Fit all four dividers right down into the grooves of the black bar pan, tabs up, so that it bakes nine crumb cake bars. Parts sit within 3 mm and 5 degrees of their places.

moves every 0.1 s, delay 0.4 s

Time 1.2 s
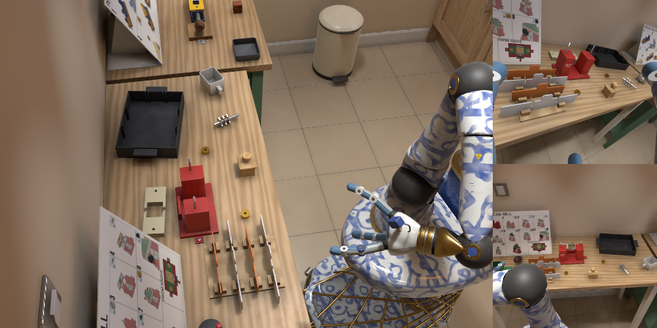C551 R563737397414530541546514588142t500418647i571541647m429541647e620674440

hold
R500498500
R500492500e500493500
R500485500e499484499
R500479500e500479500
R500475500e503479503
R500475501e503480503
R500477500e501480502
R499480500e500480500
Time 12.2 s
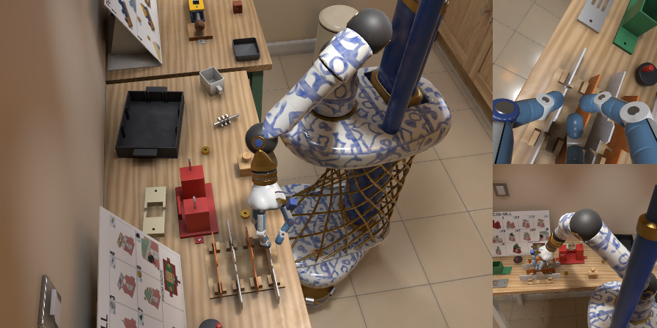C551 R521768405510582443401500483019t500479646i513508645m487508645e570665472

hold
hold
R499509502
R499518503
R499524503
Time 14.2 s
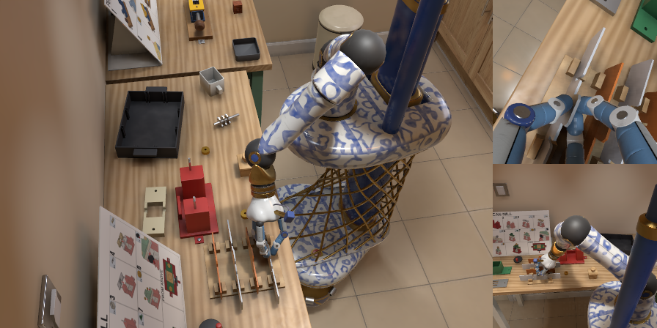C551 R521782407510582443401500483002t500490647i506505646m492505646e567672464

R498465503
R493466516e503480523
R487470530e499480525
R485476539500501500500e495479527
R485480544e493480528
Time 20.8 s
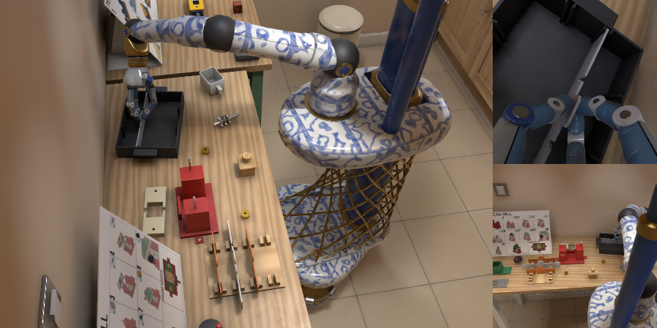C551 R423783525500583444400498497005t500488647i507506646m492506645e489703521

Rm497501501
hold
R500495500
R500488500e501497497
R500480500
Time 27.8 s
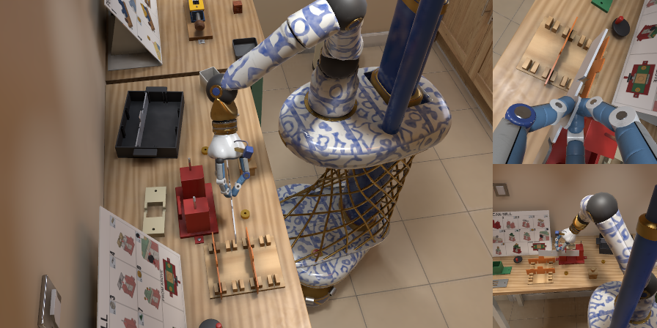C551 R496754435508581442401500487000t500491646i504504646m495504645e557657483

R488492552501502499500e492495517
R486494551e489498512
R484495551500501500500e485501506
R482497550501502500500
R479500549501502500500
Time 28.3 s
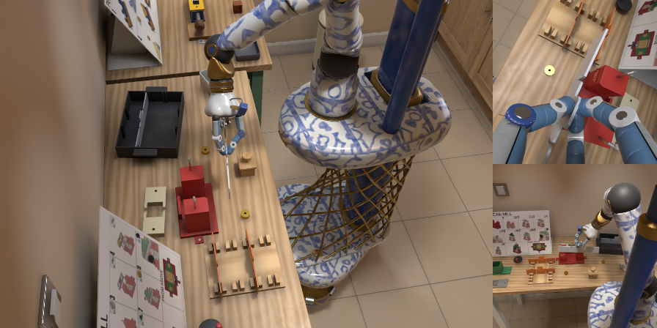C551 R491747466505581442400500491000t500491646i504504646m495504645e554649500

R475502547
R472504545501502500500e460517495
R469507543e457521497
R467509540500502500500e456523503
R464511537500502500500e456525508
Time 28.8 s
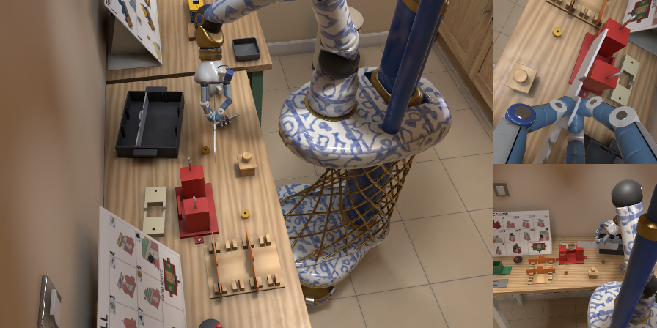C551 R480746493504581442400500493000t500491646i504504646m495504645e542652502

R462514533501502500500e458527511
R459516528501503501500e460529514
R457518524500503501500e463531516
R459519520500502501500e467531516
R462518515500502501500
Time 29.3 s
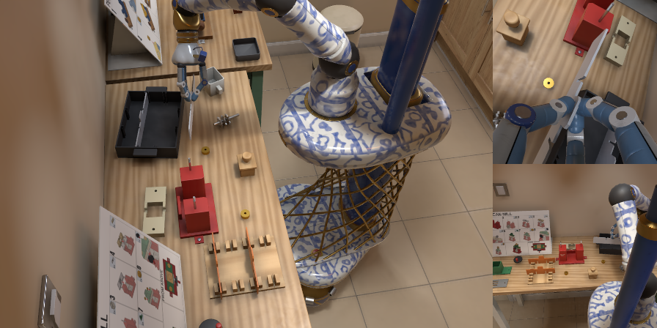C551 R461752515503582443400501496000t500491646i504504646m495504645e517666504

R470513509
R480509505
R490504502
hold
hold
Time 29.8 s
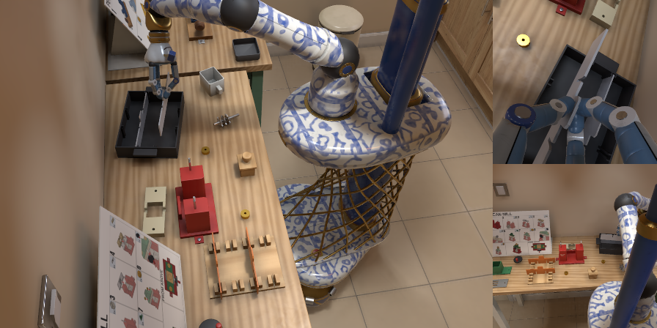C551 R440761525502582442400502499000t500491646i504504646m495504645e500682514

R500499500500501501500
hold
R500501500501500500500
R499510499504499501500
R499518499506498502500
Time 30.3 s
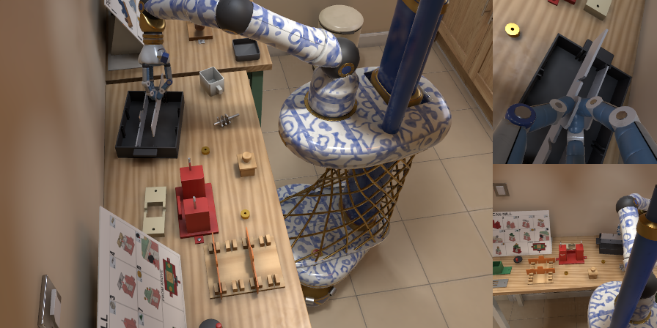C551 R438762525500582442400500500000t500491646i504504646m495504645e498684515

R499518498505499501500
R500515499504500500500
R500512500e498507494
R500508499
R500504497
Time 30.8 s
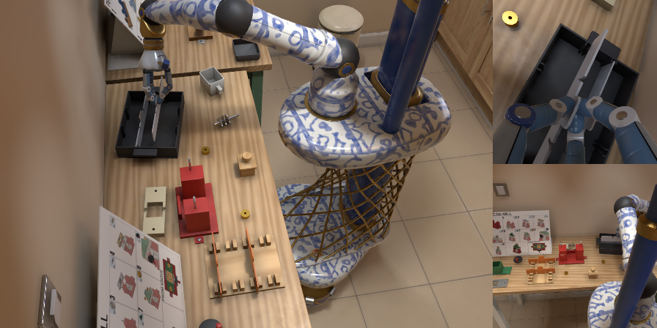C551 R437768525500585447400499499000t500491646i504504646m495504645e498685513

R501503496499500500500
R501504500497500500500
R500506504494500501500
hold
hold
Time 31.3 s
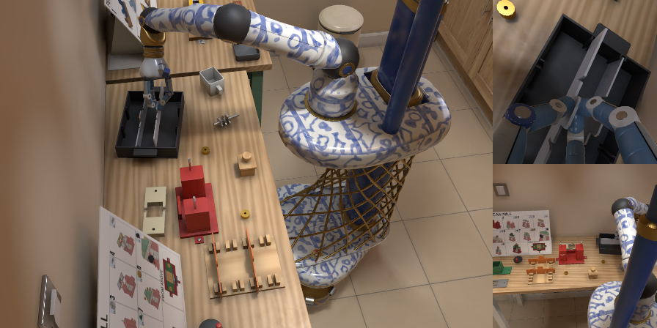C551 R438773524500586449400499499000t500491646i504504645m495504645e497688510

R500499500
hold
R500501501
R500508501
R500514500
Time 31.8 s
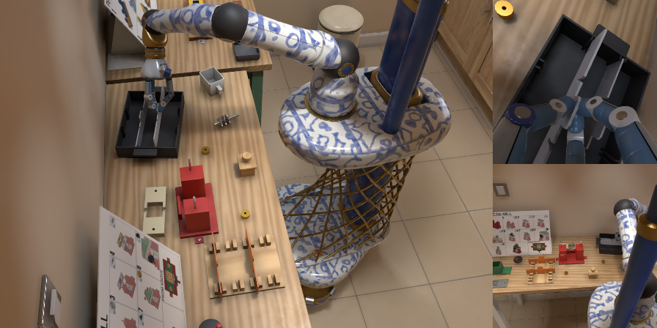C551 R437775525499583444400498499000t500491646i504504646m495504645e496689513

R500516500
R500516500
R500512500500500500500
R500507500t500520488i477486481m522486482
Rt500507497i492495495m508495495
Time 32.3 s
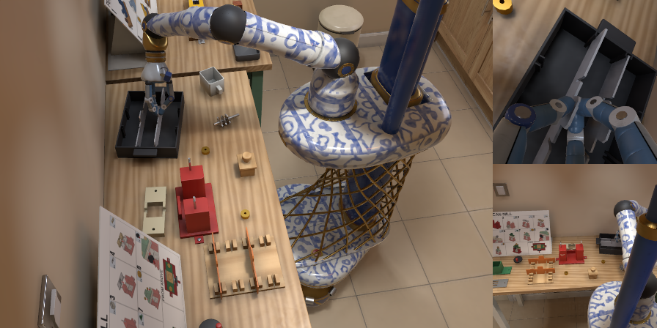C551 R437780525499583444400498499000t500491646i504504646m495504645e494692514

R500500500t500499500i500501500m499500500
Rt500499500i501501500m499501500
Rt500499499i501500499m499500499
Rt500499499i501500499m499500499
Rt500495499i506503500m495502500
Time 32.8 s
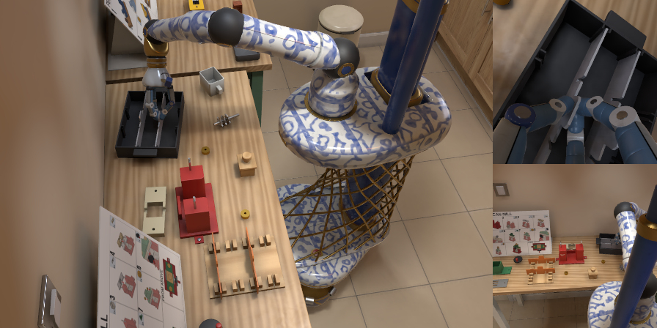C551 R437783525499583444400498499001t500490647i506505646m494505645e494693514

Rt500491500i508504500m493503501
Ri508503501m493503502
Rt500497501
Ri503501501m497502501
R500495500
R500488500e502496497
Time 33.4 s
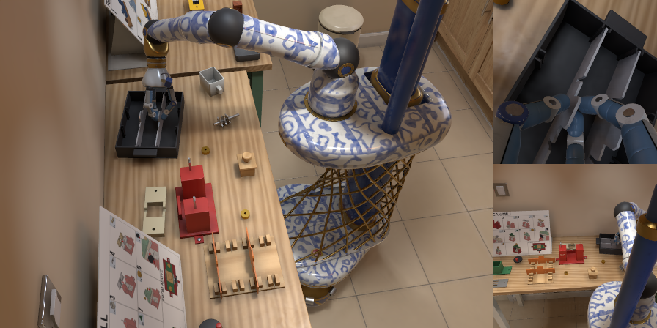C551 R437784525499583444400498499016t500482646i512508646m488507645e494694514

R500480500
R501475499
R505472489
R510472476
R515472465500499500500e522476476
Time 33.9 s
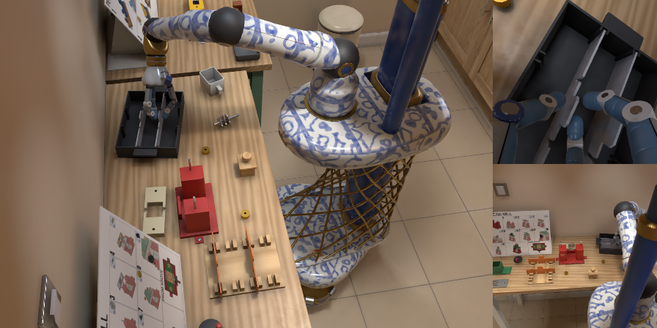C551 R437780525499583444400498499022t500481647i516509647m484510647e495691513

R517473460500498500500e526476473
R518475458500498501500e529475475
R519477458501498501500e531476478
R519479456501498500500e531479480
R519480455500498500500e531481483
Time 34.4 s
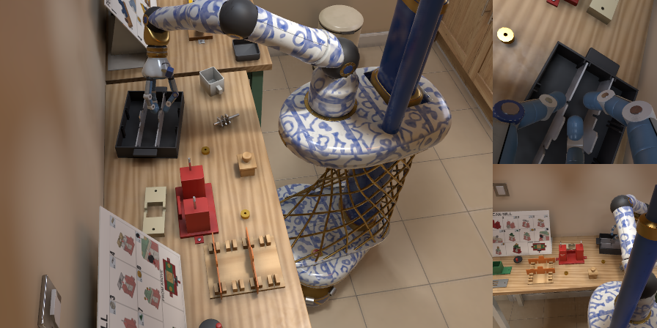C551 R442765513499583444400498498022t500481647i516509647m484510647e506678503

R519481456500498500500e532482485
R520482456500498501500e532484487
R520484454500498501500e531486489
R520485454501498500500e530488490
R520487454501498500500e528490491
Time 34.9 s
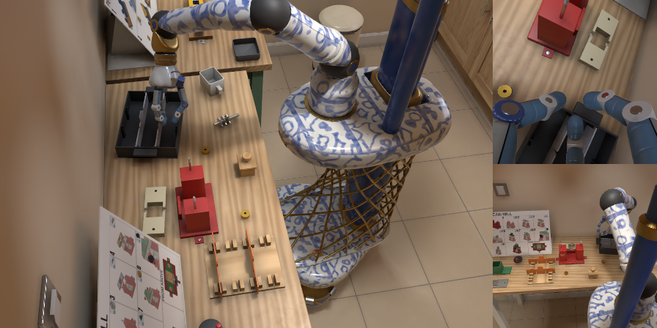C551 R453753489499584446400496495022t500481647i516509647m484510647e524666493

R520489453500498501500e526492492
R520491453500498501500e524494493
R520492453500498501500e522497492
R520495453500498501500e520499491
R520498452e518501489
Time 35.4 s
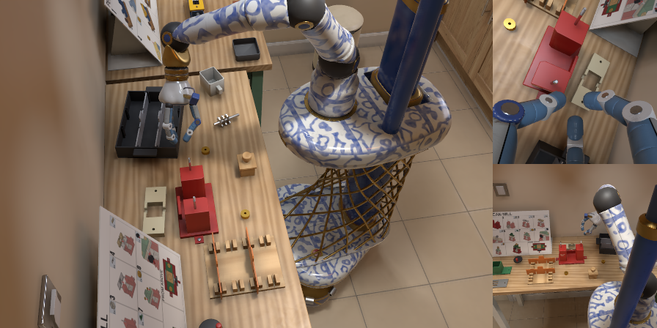C551 R464745463500585447401494492022t500481647i516509647m484510647e541660487

R519501452500499501500e516504487
R519505452500498501500e514507485
R519511453500498501500e511510483
R517516454500498502500e509512481
R515522457e506516480
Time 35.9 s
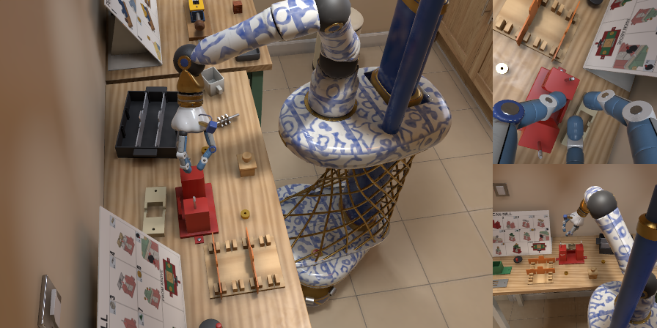C551 R475742437500585448401493488022t500481647i516509647m484510647e551660481

R514529461500499501500e504519479
R510534468500499501500e500521479
R507536475500498501500e498521481
R504531484
R501522491
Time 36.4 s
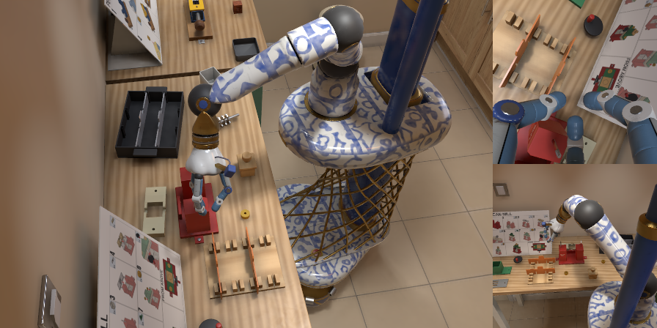C551 R485751411500586449402491485022t500481647i516509647m484510647e556668470

R500512497
R500504499500500501500
hold
hold
R499508501
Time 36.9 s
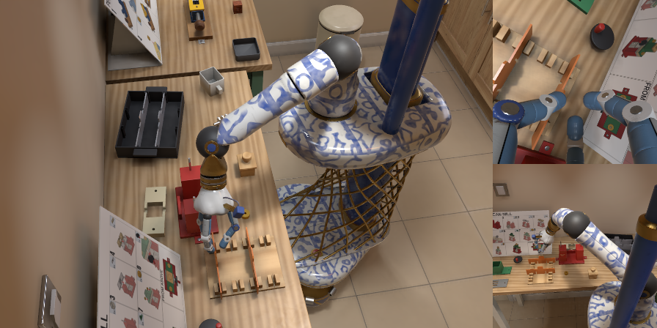C551 R488767401500586449402491483022t500481647i516509647m484510647e554676463

R498518501
R498525501
R500527501t500503500i497498500m502498500e494513492
R500523501t500505500i495497500m504497500e496512492
R500518500t500505500m504497500e496509495
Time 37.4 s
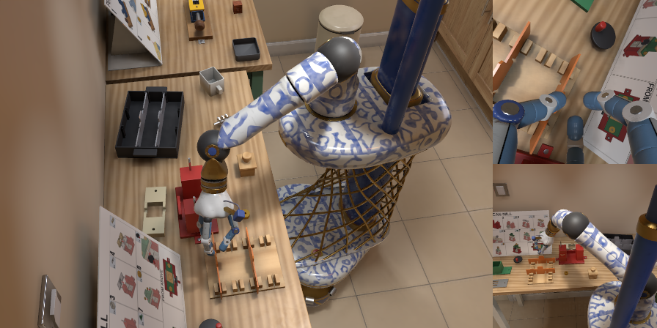C551 R488769401500586449402490483022t500481647i516509647m484510647e554677462

R500510500t500505500i495497500m505497500e497505498
Rt500505500i495497500m505497500e500501499
Rt500505500i495497500m505497500
Rt500502500i495497500m505497500
Rt500500499i494496499m505497499
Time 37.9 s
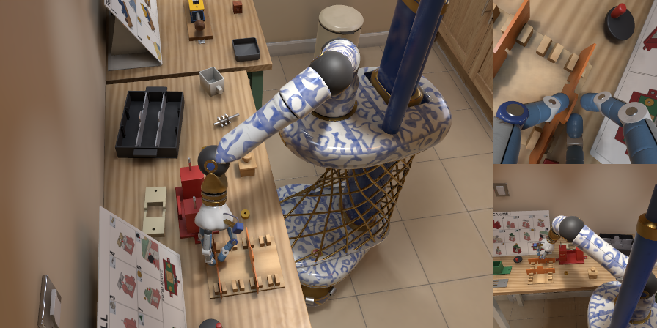C551 R488782401500586449402490483014t500485647i512507647m487508647e551683459

Rt500508496i492494495m507495495
Rt500519490i481488485m519489486
Rt500527483i471483473m529484474
R500498501t500527482i470481471m530483472
R500491501t500527482m530482472
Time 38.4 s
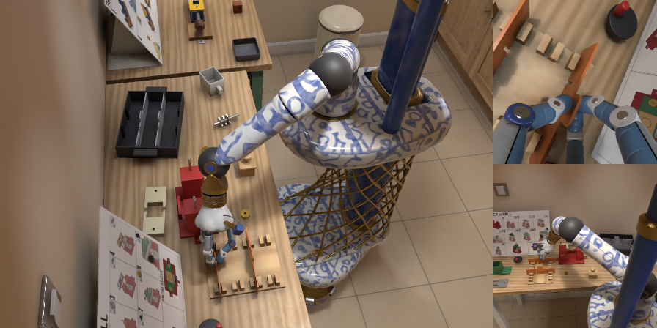C551 R488782401500586449402490483003t500488647i507505648m493504647e551683459

R499482500
R500472500
R502464501e510483510
R510459504499503500500e519478514
R516456509499507500500e526472519
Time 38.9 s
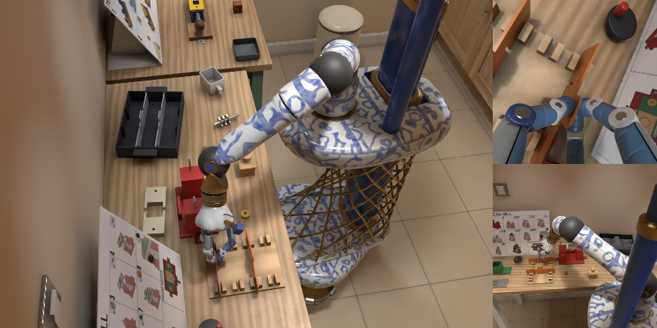C551 R488781401500586449402490483000t500491646i504504646m494504646e551682459

R515456517500511499500
R508457524500514499500
R499461531500515499500
R492466537500516499500e515478527
R486472540500516498500e511483523
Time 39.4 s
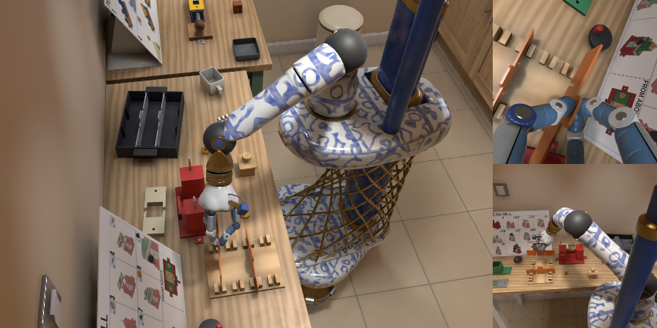C551 R491761403497586448401489488000t500491646i504504646m494504646e559671466

R482477542500516499500e506486521
R479482544500516499500e503488519
R478485544500516499500e501491516
R476489544500516499500e500494512
R475492545500516499500e498496508
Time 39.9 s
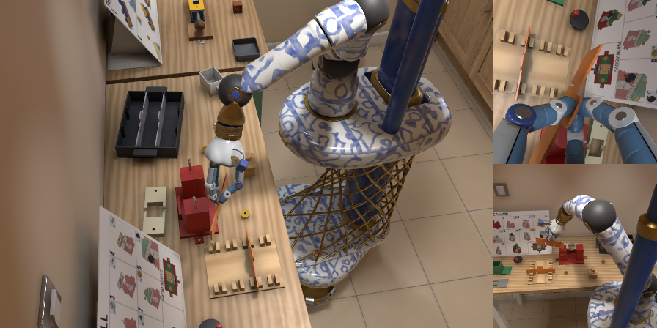C551 R488739423483585450402491520000t500491646i504504646m494504646e570655484

R475495546500516499500e496497505
R475497545500516499500e494499503
R475500545500516500500e492501500
R475502545500515500500e489501498
R475504544500515499500e486502497
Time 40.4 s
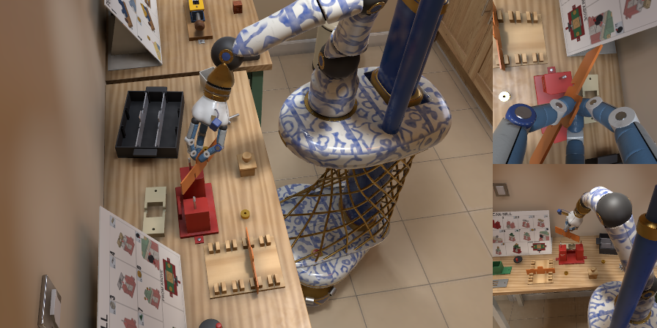C551 R475732448470585456412494548000t500491646i504504646m494504646e568651491

R475506544500516499500e484504496
R476508544500516500500e482505495
R477510544500516500500e480505494
R477512544500516499500e477507494
R477514543500516499500e475509495
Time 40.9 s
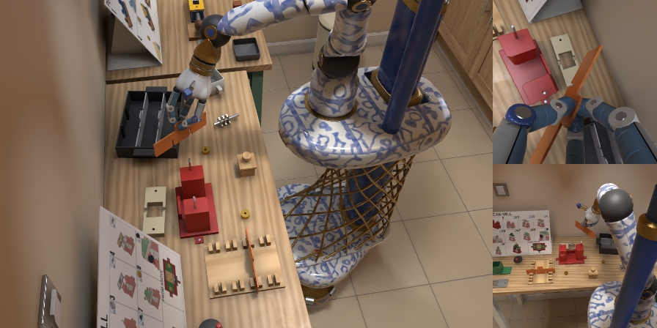C551 R462733470461585465428496569000t500491646i504504646m494504646e563651492

R479516543500516500500e473510495
R480517543500515500500e472511495
R480518542500515500500e470514496
R480520542500516500500e469516497
R482523542500516500500e468517499
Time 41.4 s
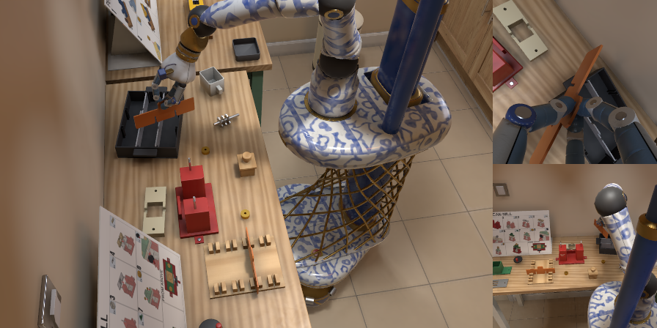C551 R447740498453586478455498589000t500491646i504504646m494504646e547656489

R483524540500515500500e467518500
R485524537500514500500e469519501
R488523533500513500500
R491518525500509500500
R494512516500504500500
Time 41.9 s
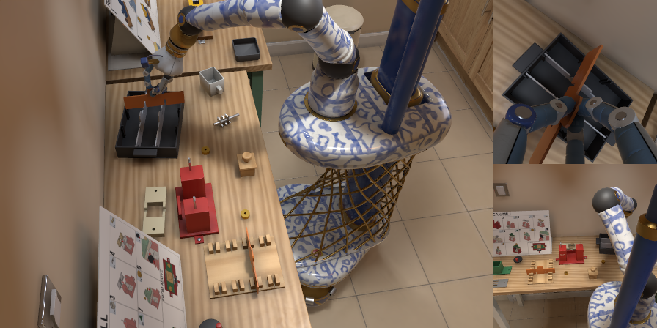C551 R437752522450586492483499599000t500491646i504504646m494504646e529665488

R498506507
R500501502
R500499500
hold
R500500500
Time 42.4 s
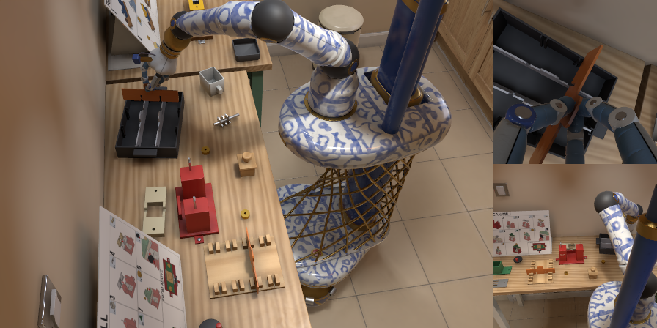C551 R431763536450587500500500600000t500491646i504504646m494504646e519672490

R499504499502500499500
R499509498504499497500
R498511498505498496500
R498511499504498496500
R498512499502499496500
R499513499501500497500
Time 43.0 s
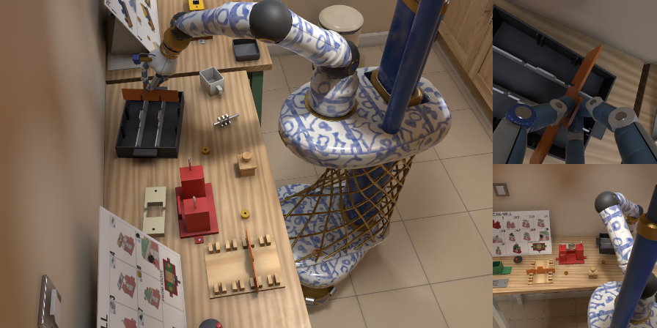C551 R431764536451587502499498600000t500491646i504504646m494504646e518673489

R499511500500500498500
R499508501
R498505500
R497503499500500502500
R501504500500500506500e502498499
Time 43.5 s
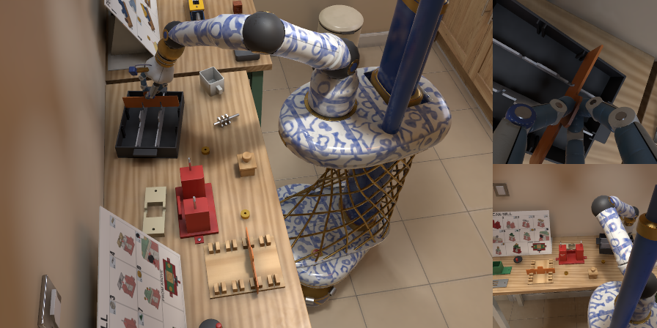C551 R430771536457590505497493600000t500491646i504504646m494504646e514679487

R505505501500500508500e505494500
R504504500e504494502
R502501500500500502500e502498501
Re501500500
hold
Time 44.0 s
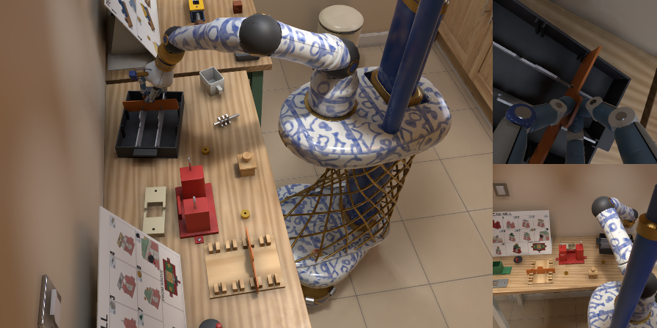C551 R430774536452588505497493600000t500491646i504504646m494504646e514678487

R500501500
R501507500
R501514500
R500517500
R500516500
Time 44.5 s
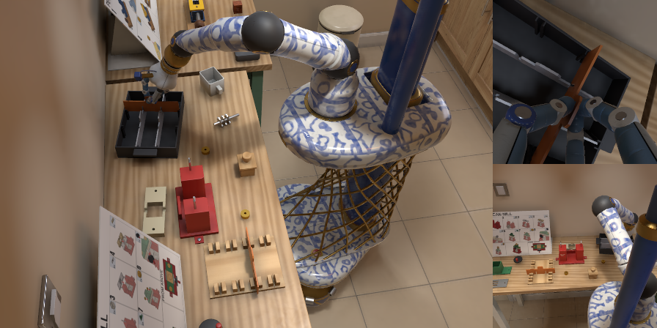C551 R430775536449586505497493600000t500491646i504504646m494504646e515678488

R501511500
R501507500t500520488i477485480m524486481
Rt500507497i491494495m509495495
Rt500499500i501500500m499500500
Rt500499500i501500500m499500500
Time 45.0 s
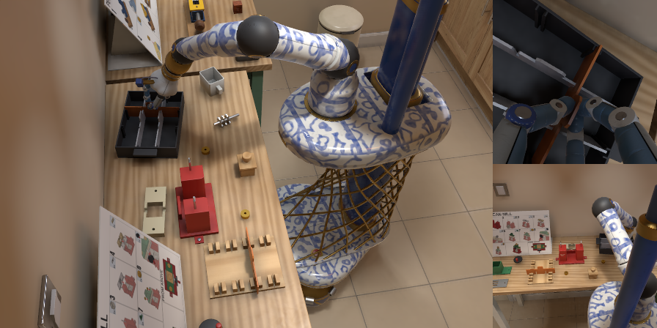C551 R431783536450586505497493600000t500491646i504504646m494504646e511682488

R499500499t500499499i501500499m499500499
Rt500498499i501500499m499500499
Rt500495499i506503499m495502499
Rt500491500i511504500m491504500
Rt500494501i512504500m489505501
Ri507502501m494503501
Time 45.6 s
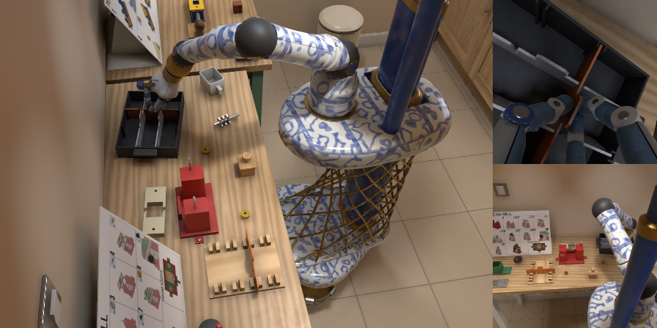C551 R431784536450586505497493600004t500489646i507506647m492506646e511682488

R501500500i502500500m496502501
Rm497501501
Rm496501502
hold
Rm496501502
